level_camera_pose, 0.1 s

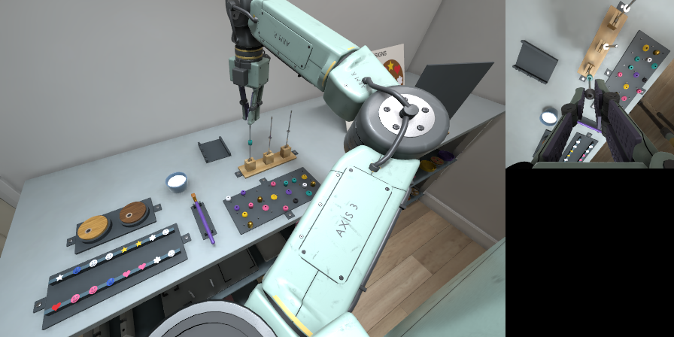R -8 305 519, 0 100 0, 83 0 -55, 14. Base. Head -28 45. Camera 524, 0 71 71, 100 0 0
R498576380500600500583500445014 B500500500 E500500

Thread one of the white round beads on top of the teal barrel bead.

R498580380500600500583500445010
